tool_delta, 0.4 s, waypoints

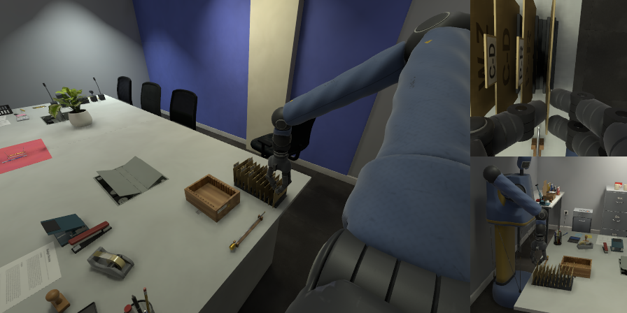R 205 611 722, 3 100 -3, 76 -4 -65, 0, tips 0 -12 177, 15 9 179, -15 9 179. Base. Head -44 31. Camera 1489, 0 52 86, 100 0 0

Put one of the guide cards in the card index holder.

R500501493500500501500t500529483i500476487m500477487 B500500501 E500500
